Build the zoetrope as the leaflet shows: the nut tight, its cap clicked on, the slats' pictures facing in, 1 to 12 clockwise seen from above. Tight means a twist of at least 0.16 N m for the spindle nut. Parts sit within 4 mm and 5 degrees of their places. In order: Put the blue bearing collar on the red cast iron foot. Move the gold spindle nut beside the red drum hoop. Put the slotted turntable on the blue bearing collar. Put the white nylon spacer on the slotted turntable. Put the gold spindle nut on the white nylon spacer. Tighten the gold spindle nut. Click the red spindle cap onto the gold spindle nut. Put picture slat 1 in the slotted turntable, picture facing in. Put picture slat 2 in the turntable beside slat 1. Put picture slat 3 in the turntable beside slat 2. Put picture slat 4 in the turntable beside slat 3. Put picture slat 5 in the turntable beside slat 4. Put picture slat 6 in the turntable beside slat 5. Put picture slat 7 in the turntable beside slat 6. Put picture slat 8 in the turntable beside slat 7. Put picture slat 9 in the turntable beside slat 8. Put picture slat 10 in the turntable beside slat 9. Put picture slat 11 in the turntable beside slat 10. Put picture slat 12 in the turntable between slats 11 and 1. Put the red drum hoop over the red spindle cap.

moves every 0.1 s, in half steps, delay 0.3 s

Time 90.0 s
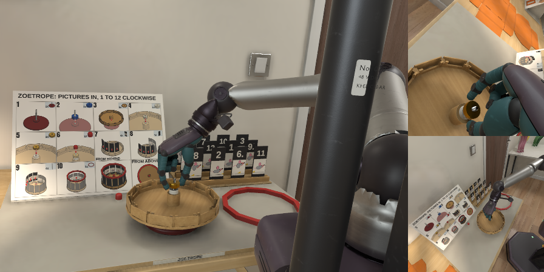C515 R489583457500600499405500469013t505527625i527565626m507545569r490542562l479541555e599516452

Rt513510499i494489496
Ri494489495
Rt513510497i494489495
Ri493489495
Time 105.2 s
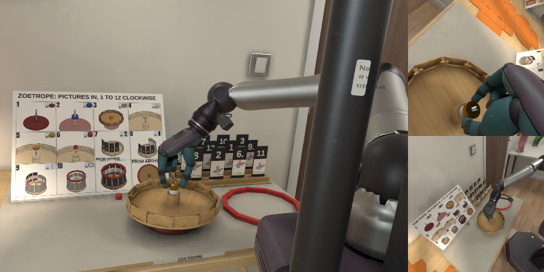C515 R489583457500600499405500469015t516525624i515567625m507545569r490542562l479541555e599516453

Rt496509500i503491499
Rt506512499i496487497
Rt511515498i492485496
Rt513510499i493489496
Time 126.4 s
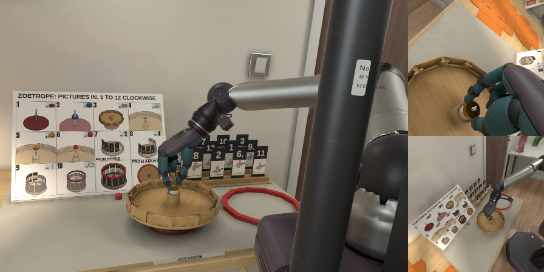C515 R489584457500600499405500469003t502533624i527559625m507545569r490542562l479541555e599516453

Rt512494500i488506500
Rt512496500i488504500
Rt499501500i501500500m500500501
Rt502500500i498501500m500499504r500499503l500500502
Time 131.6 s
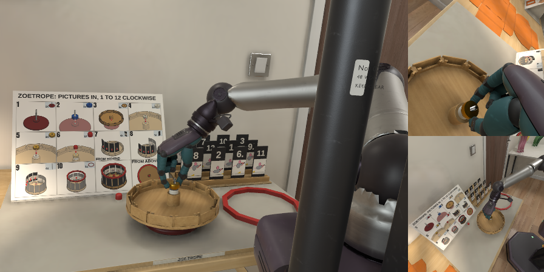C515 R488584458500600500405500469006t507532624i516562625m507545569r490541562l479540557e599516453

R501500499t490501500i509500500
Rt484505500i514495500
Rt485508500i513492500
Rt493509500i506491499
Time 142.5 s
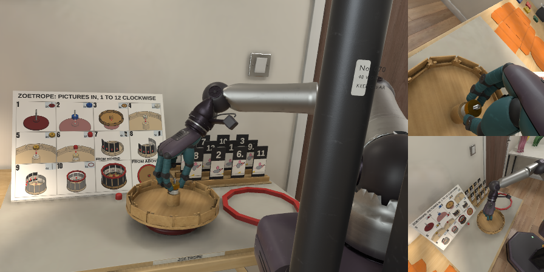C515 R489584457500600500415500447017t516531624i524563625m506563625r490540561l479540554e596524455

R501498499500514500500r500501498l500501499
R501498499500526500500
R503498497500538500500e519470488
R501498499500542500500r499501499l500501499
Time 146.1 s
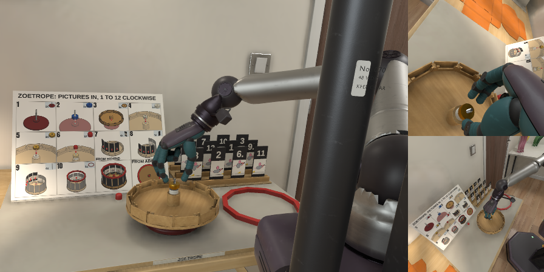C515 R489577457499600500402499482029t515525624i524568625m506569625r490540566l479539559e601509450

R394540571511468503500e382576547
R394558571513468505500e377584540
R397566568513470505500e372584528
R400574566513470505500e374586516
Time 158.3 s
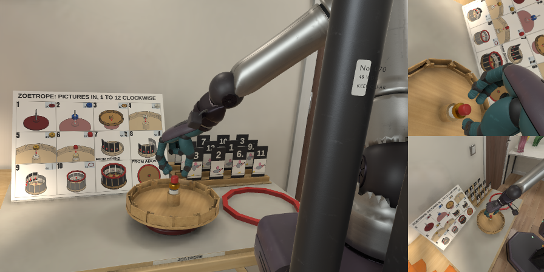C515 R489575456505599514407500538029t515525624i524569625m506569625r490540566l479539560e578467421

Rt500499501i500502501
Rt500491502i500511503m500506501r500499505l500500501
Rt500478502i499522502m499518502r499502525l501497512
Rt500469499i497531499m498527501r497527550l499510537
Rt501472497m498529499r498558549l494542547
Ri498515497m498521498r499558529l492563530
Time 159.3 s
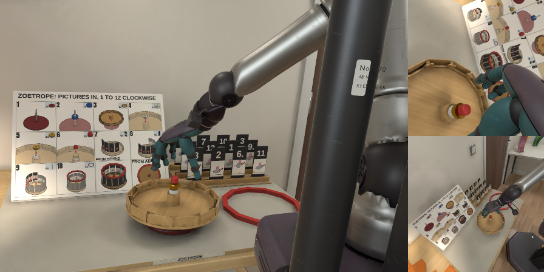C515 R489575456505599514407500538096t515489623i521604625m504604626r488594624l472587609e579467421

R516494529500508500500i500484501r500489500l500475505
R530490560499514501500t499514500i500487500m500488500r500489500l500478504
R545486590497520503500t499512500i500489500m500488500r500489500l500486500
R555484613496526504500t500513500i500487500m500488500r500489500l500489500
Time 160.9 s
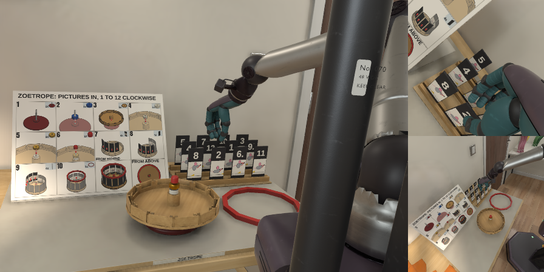C515 R516567515503600503434499576020t515529624i521564625m504564625r488564622l472566609e597485437

R546486594498522504500t501516496i499492498m500496499
R533490563500516503500m500497499
R518494533t499491503i500506502m500502501
R508496511t499487504
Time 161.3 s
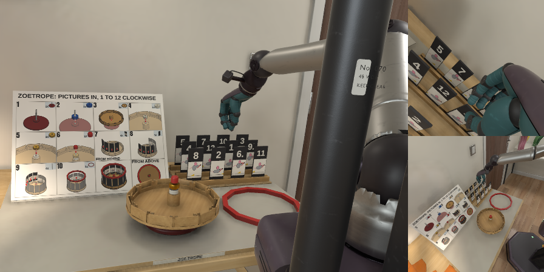C515 R526564536501600501448500585007t516537622i521558624m504561624r488563622l472566609e596494444

hold
hold
R501498499
hold
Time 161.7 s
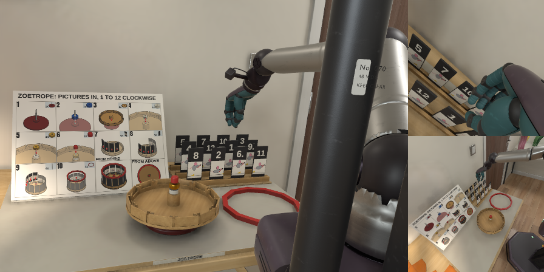C515 R529563542500600501452500588015t515532624i521562625m504562625r488563622l472566609e594497446

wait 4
R499496499
hold
hold
R501498499
hold
hold
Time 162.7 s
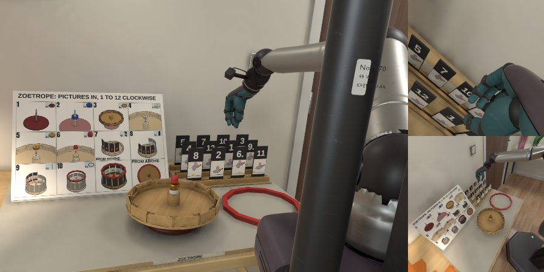C515 R529563543500600501452499588016t515531624i521562625m504562625r488563622l472566609e593497446

R503504497
R502516496e500522503
R503532497e500538503
R501542499e500552503
R501540499e499546501
R500526497e499532501
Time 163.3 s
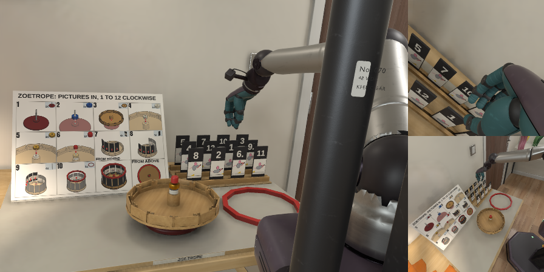C515 R529565542500600501452499588016t515531624i521562625m504562625r488563622l472566609e594500447

hold
hold
hold
R494516500
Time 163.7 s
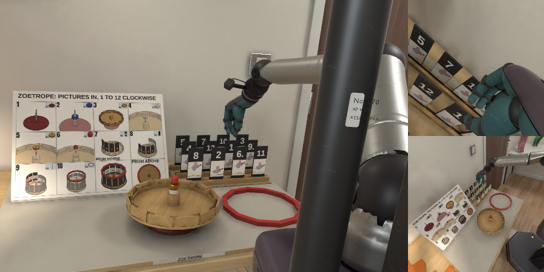C515 R529571543500600501452499588016t515531624i521562625m504562625r488563622l472566609e594505446

R489534500499498501500
R487562498
R493582498
R497594497
R500598497500500500500
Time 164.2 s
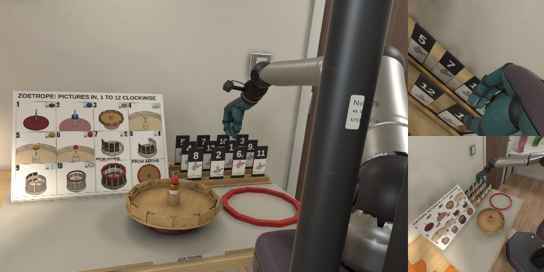C515 R528573543500600501452499588016t515531624i521562625m504562625r488563622l472566609e593506447

R500586497
R500570497e498536516
R500540497
hold
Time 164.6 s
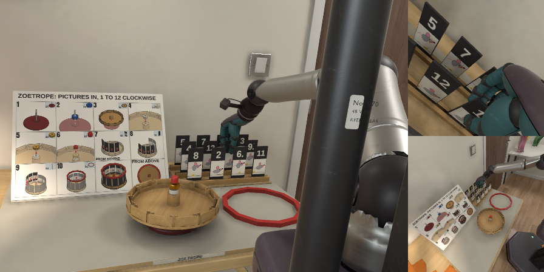C515 R527587543500600500452500588016t515531624i521562625m504562625r488563622l472566609e592512450

R501504499
Rt500505500i500495500m500495500r500494500l500495500
hold
Rt500505500i500495500m500495500r500494499l500495500
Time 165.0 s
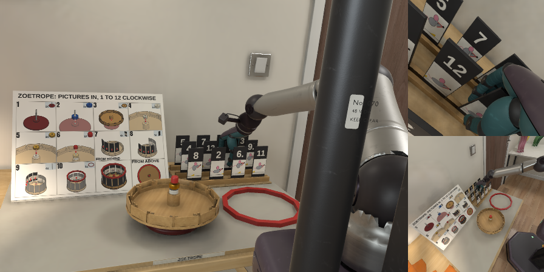C515 R527596543500600500452500587016t515531624i521562625m504562625r488563622l472566609e592516452

Rt500505500i500495500m500495500r500494499l500495500
Rt500504500i500495500m500495500r500494500l500495500
Rt500504500i500494500m500495500l500495500
Rt500502499i500498499m500500499r500496500l500494500
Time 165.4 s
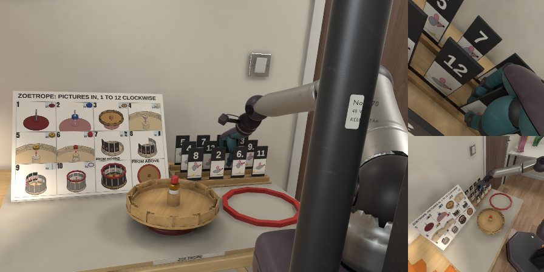C515 R527597543500600500452500588006t515536624i521557626m504557625r488557622l472560609e592516452

Rt501506497i500497498m500500499
Rt501508497i500497498
Ri500496499m500499500r500498500l501498500
Rr500499499
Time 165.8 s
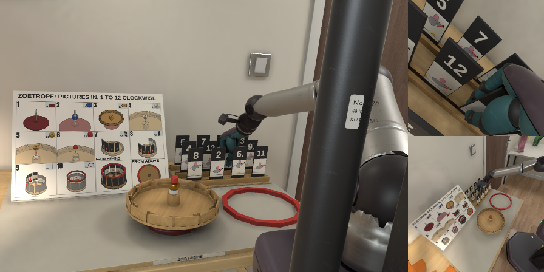C515 R527597543500600500452500588001t515537625i521554626m504553625r488551622l472554609e592516452

Ri499495498r500498499
hold
Rt500507498r500499500
hold
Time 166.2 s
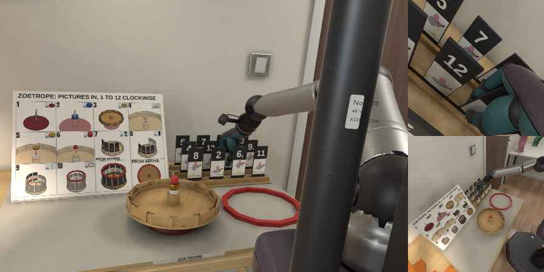C515 R527597543500600500452500588001t516539624i521555626m504554625r487550622l472551609e592516452

R501486499
R501466499
R501432499
R501400499t500506498r501498499
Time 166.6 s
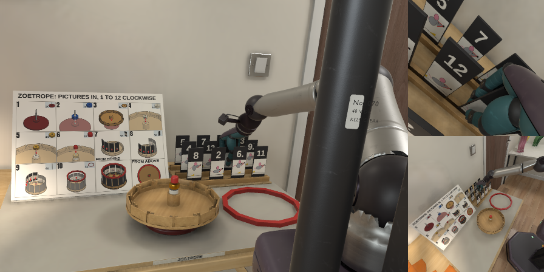C515 R527597543500600500452500587000t515539624i521555625m504553625r487550622l473551609e592516452

R499374493
R493364484499502501500e499446473
R482374464499508501500e495436466
R466396436497516503500e490422455
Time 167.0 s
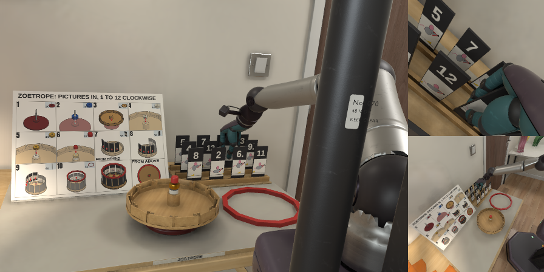C515 R527588543500600500452500588000t515539624i521555625m504553625r487550622l473551609e592512450

R448428408497524506500e479408443
R437460388498528507500e469404436
R433484381498530507500
R432496377497532508500
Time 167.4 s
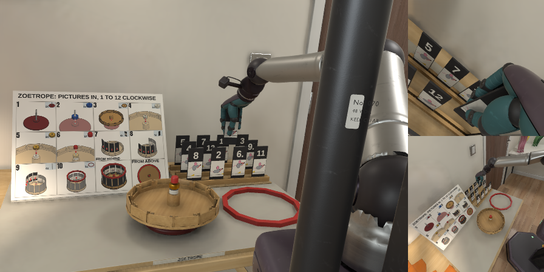C515 R524568538499600499455500589000t515539624i521555625m504553625r488550622l473551609e592501444

R432498377497532508500
R432498374497532508500
R433500375498532507500e438442432
R433502375498532507500
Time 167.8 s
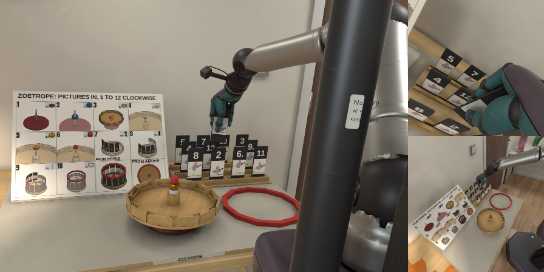C515 R511563517494600499473499596000t515539624i521555625m504553625r488550622l473551609e583482430

R438518383500530508500
R443544394500528508500m500498499
R458566418500520506500
R476572451
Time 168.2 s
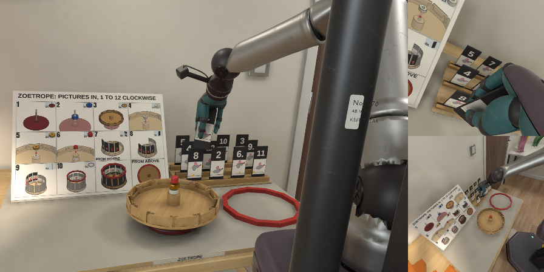C515 R501563499490600499488499599000t515539624i521555625m504553625r488550622l473551609e575474421

R491558479499506501500
R500534492
R502514496
hold
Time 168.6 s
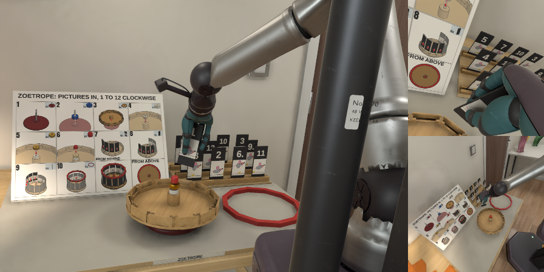C515 R493574484487599501501499600000t515539624i521555625m504553625r488550622l473551609e564473418

hold
hold
hold
R500498497501496501500e506504506
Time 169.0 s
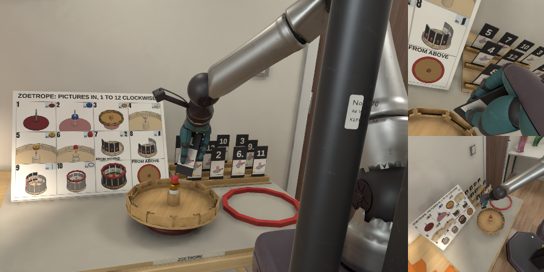C515 R492577484486599500502500600000t515539624i521555625m504553625r488550622l473551609e563473419

R497500497501492501500
R497504497
R500508497
R502512496
R504512496
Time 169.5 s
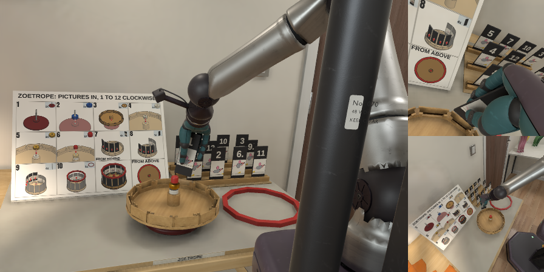C515 R492577484486599501500499600000t515539624i521555625m504553625r488550622l473551609e564474419

R503512497
R503512497
R503510497500502500500
R504508496
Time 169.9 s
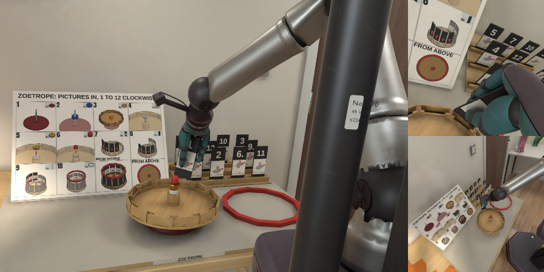C515 R492579483486599500499499600000t515539624i521555625m504553625r488550622l473551609e563474420

R507506496500504500500
R510504496500504500500
R511504497501506499500
R510502496502506496500
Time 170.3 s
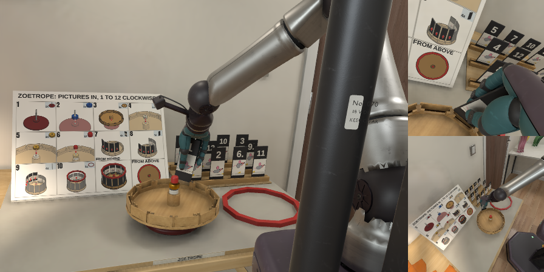C515 R492581483486599500500499600000t515539624i521555625m504553625r488550622l473551609e563475421

R504504496500504492500
R499506496500502489500
R497510497500502486500
R496512496502502487500
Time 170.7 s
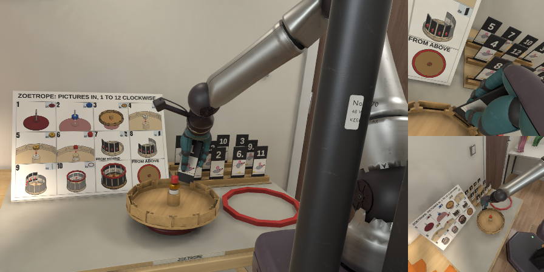C515 R494582483488599501503499600000t515539624i521555625m504553625r488550622l473551609e562475421

R497512497502502487500
R494512497500500489500
R496512498500500489500t499506498i500496499
R496512498500500492500
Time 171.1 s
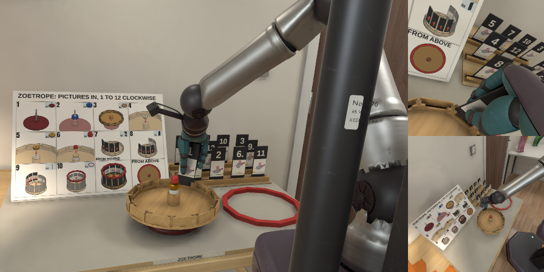C515 R493584483494600502504499600000t515539624i521555625m504553625r488550622l473551609e559476422

R499508499500500494500
hold
hold
hold
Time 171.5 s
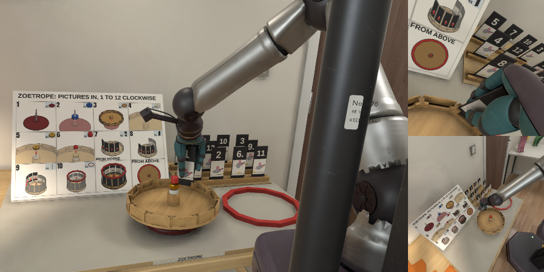C515 R492586483500600502504498600000t515539624i521555626m504553625r488550622l473551609e556478424

R496498498500494500500
R489498500500486500500
R477498499500474500500
R472498499500466500500
R466498496501460501500
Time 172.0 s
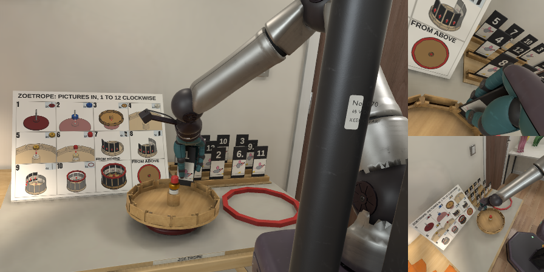C515 R492586483501600502503498600000t515539624i521555626m504553625r488550622l473551609e555479424

R465498495501458501500e514508514
R465498492501458501500
R465498489500458500500
R466498488500458500500
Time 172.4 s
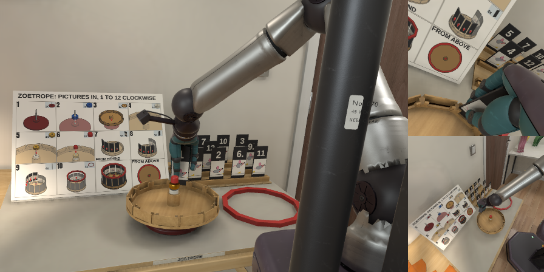C515 R487586483501600502483498599000t515539624i521555626m504553625r488550622l473551609e557480426

R466498485500458500500
R472498485500464500500
R479498490501472501500
R487498493
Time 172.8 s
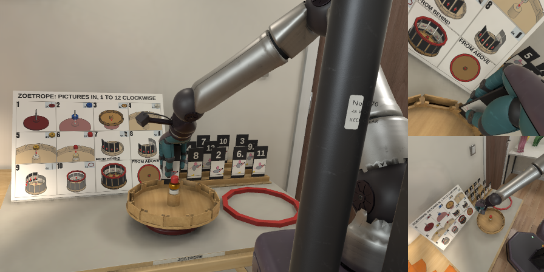C515 R481586481501600502460498592000t515539624i521555626m504553625r488550622l473551609e559481428

hold
Rr499500500
R503498497499498501500
R503498497
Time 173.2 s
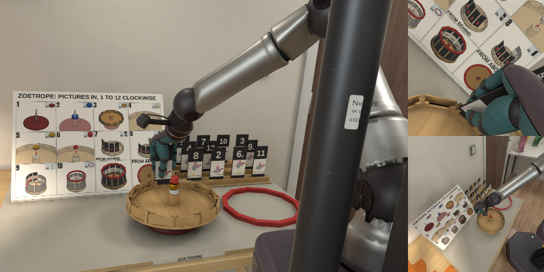C515 R477586480500600503446498584000t515539624i521555626m504553625r488550622l473551609e560482429

hold
hold
hold
hold
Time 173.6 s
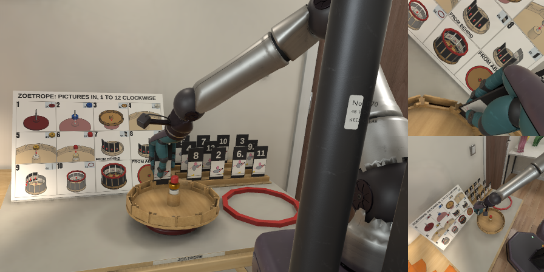C515 R477586480500600502446498584000t515539624i521555626m504553625r487550622l473551609e560482429

Rm500498499r501498499
R504500499
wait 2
Rr500499500
hold
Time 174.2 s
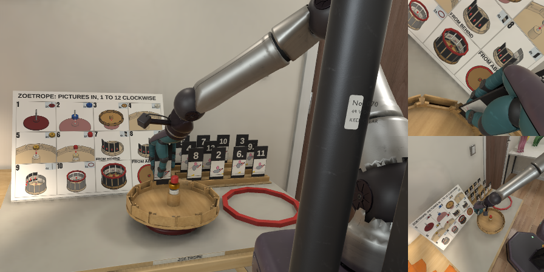C515 R477586480500600502446498584000t515539624i521555626m504553624r487550621l473551609e560482429

hold
Rt500503499i500498499m500499499r500500499
Rt501500500i500499500m500499500r500500499
Rt500498500i500502500m500502500r500502500l500502500
Rt500496500i500504500m500505500r500504500l500505500
Rt499492500i500508499m500510500r501508500l499512500
Rt500494500m500508501r500509500l500510500
Ri500504500r500510501
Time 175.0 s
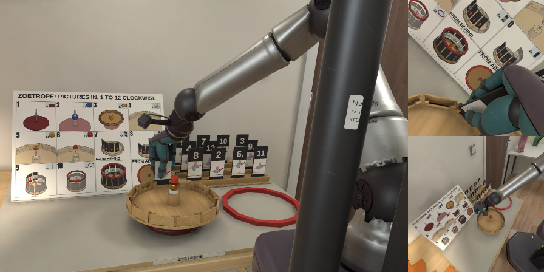C515 R477587480500600502446498584002t515537624i521556626m504553625r487550621l473551609e560482429

Rl500505500
hold
Rr500501500
hold
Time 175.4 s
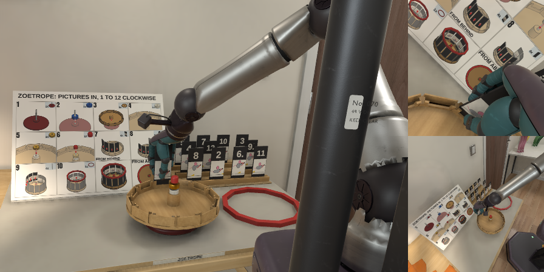C515 R477587480500600502446498584017t515531624i521563625m504562625r488560621l472562609e560482429

hold
R501478499
R501456499
R501420499
R503396497e540474475
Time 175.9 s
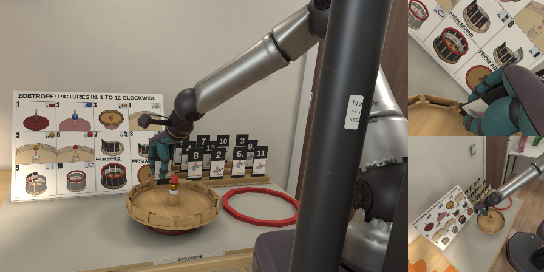C515 R477587480500600502446498584017t515530624i521563625m504562625r488563622l472565609e560482429

R507378499e547472471
R518374505e550474471
R545396518499502499500e556476472
R574428534e561484477
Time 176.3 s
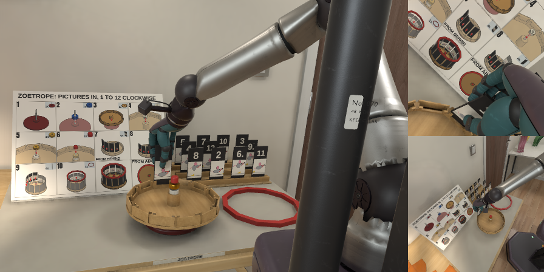C515 R477576480500600502446498584017t515530624i521563625m504562625r488563622l472565609e564479426

R598472547499504499500e564494489
R608506558499504501500
R605528566499506501500
R599538577
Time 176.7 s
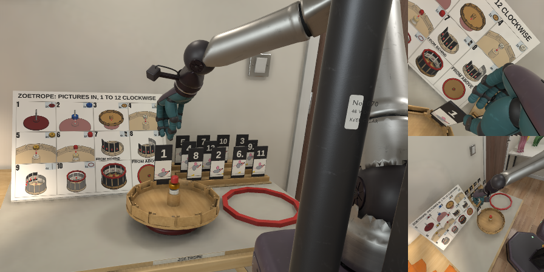C515 R483559483500600502446498584017t515530624i521563625m504562625r488563622l472565609e573475422

R587540588497506500500
R578542599
R567540605499506499500e533560563
R559538605e527564563
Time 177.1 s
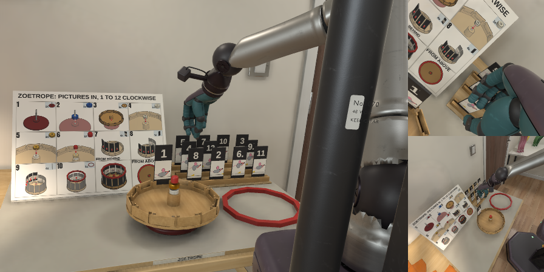C515 R500561493500600501449499586017t515530624i521563625m504562625r488563622l472565609e583476422

R548532590500504500500
R535524569
R522514540
hold
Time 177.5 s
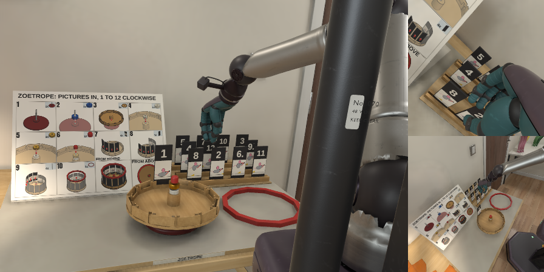C515 R512569512501600500451500587017t515530624i521563625m504562625r488563622l472565609e589487434

hold
hold
R501498499
hold
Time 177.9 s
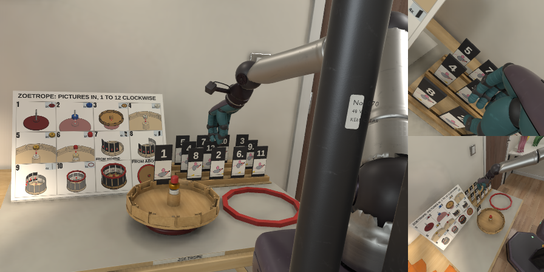C515 R515572520500600500452500588017t515530624i521563625m504562625r488563622l472565609e590491437

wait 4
R500498497
hold
hold
R501514499
R503534500
R501560499
R500578500
R500592497
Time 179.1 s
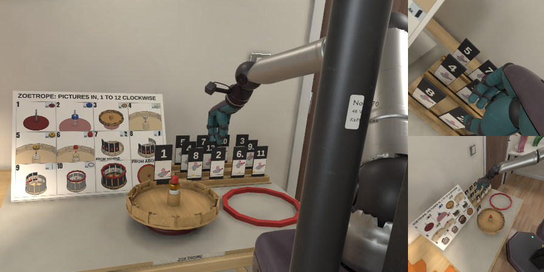C515 R515572520500600500452500588017t515530624i521563625m504562625r488563622l472565609e590491437

R500594497501500501500e482532528
R501582499
R503564497
R503538497
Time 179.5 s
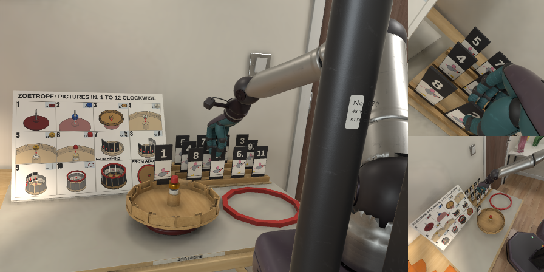C515 R515584520500600500452500588017t515530624i521563625m504562625r488563622l472565609e588494440

hold
R501504499
Rt500505500i500495500m500495500r500494500l500494500
hold
